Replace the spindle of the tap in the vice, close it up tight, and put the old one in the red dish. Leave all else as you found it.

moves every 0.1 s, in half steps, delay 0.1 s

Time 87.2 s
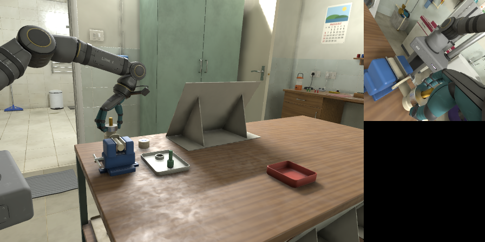C513 R443558450500600500430500428048t512509605i520570606m505570606e402495420

Rt500499500m500501500
R500498498500488500500
R500496498500462500500
R498496498500430500500
R498496498500398500500
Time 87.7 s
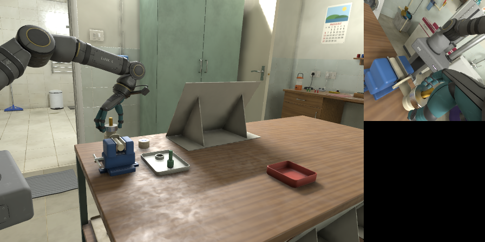C513 R443558450500600500439500421054t512506605i520573606m505573606e401495420

R498496498500374500500
R500496496500362500500
R500496496500356500500
R500496496500354498500
R498496498500354498500
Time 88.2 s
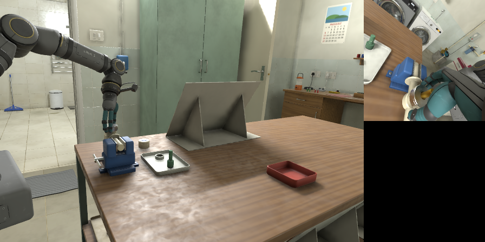C513 R443558450499600501522501402054t512506605i520573606m505573606e387485414

R498498498500354498500
R498498498500354498500
R498500498500354498500
R498500498500354500500
R496500498500354500500
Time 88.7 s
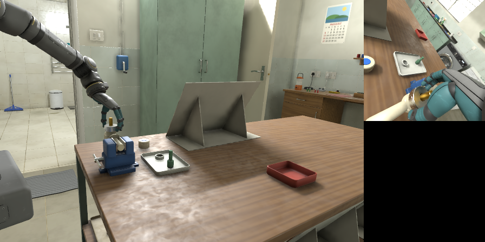C513 R443557450500600500597500477054t512506605i520573606m505573606e383470395

R494500498502362500500
R494500498502380500500
R496500496502396502500
R498500496502408500500
R500498496502424500500
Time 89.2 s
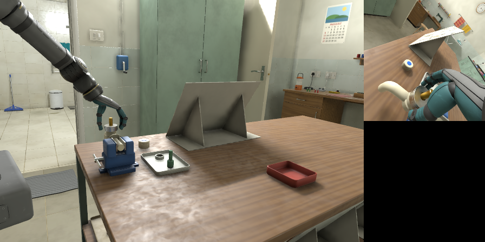C513 R442558450499600499585501552054t512506605i520573606m505573606e389465378

R502496496502438498500
R504496498502448498500
R504498498502450498500
R502498498502452500500
R500498498500446500500
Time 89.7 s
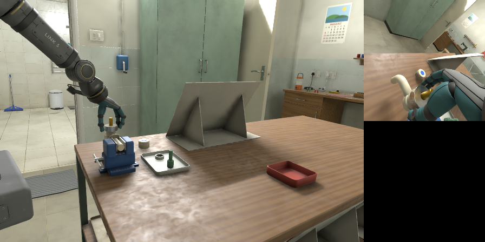C513 R443558450500600499554501584054t512506605i520573606m505573606e392465376

R500496498502432500500e528504509
R500496500502416500500
R502496500504400500500
R500496502504382500500
R500498500504368500500
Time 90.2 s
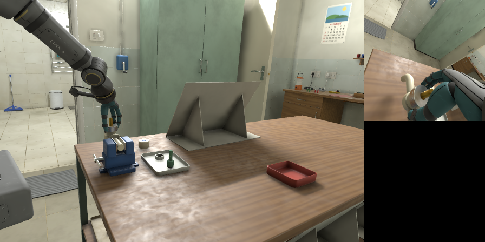C513 R443557450500600499498501600054t512506605i520573606m505573606e399466380

R500498498502360500500
R500500496502356500500
R500500494500356500500
R500502494500356502500
R502500494498356500500
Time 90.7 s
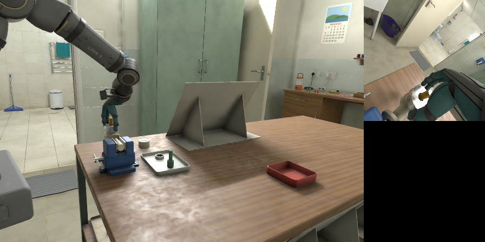C513 R443557451500600501415500552054t512506605i520573606m505573606e414476392

R502500496498356500500
R500500496500356500500
R500500496500356500500
R500500496500356500500
R500500498498364498500
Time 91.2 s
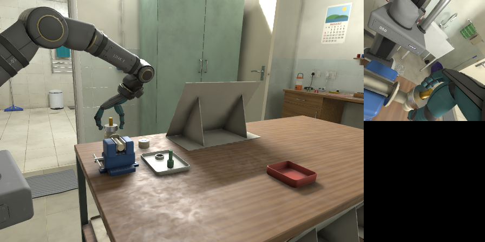C513 R443557450500600501407500464054t512506605i520573606m505573606e420488404

R498500498498382500500e501524522
R498500498498398500500e534524493
R500500498498412498500e565534472
R502496500502436498500e559532472
hold
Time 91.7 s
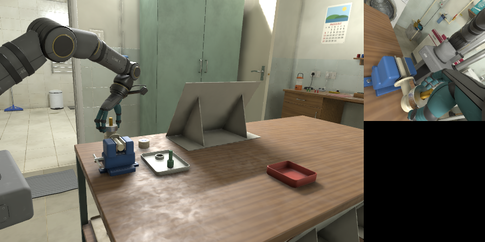C513 R443558450499600499458498409054t512506605i520573606m505573606e426493403

hold
hold
R500498498
hold
Rt500504500i500498500m500495500
Rt500505500i500497500
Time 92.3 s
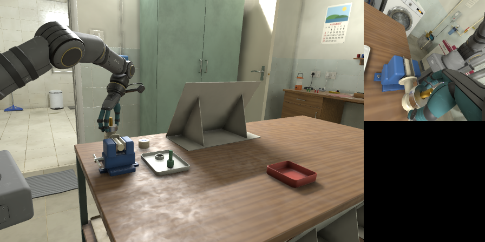C513 R443557450499600500468500405052t512507605i520572606m505572606e428494402

Rm500495500
Rt500504500i500497500m501494500
Rt500504500i500497500m501494500
Rt500504500i500496500m500499500
Rt500504500i500496499m500500499
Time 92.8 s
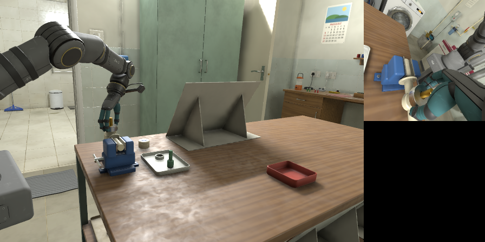C513 R443557450499600500468500405041t512513605i520567606m505566606e428494402

Rt500499500i500495500
Rt500502500i500499500m500497499
Rt501514497i500493499m500491498
Rt502526493i499488497m499486496
Rt503531490i499484496m499484495
R500498496500510500500t503529491i499485497
R500498496500534500500t503530490i498484497m500483495
R500498496500566500500i498484497
R500498496500600500500
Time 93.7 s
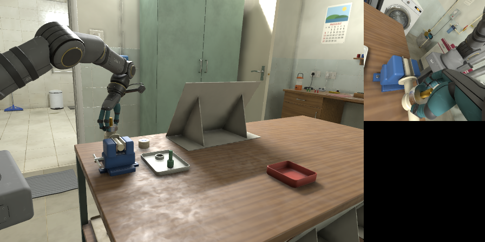C513 R443557450500600500459500409036t513516604i520565605m505565605e429495401

R500498496500624500500
R500498498500636500500
R498498498500642500500
R498498498500644502500
R498498498500646502500
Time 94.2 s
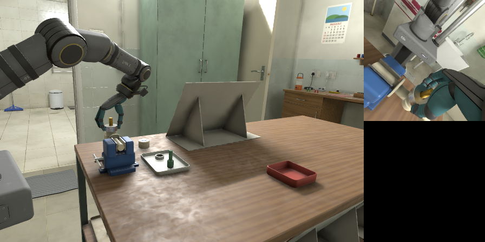C513 R443557450501600500402501483036t513515604i520564605m505564605e432490390

R498498498500644502500
R498498498500644502500t502531490m500486496
R498498498502644502500
R498498498502644502500
R498498498502644500500
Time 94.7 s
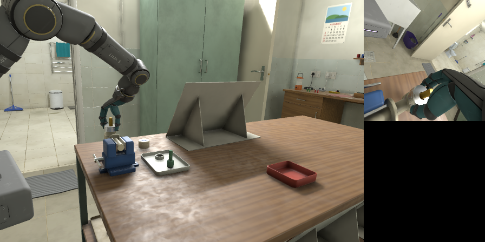C513 R443557450500600500426500567036t513514605i520563605m505563605e422475375

R500498498500644500500
R500500498500644500500
R500500498500632500500
R500500498500604500500
R500498498502576498500t505533489i498487497
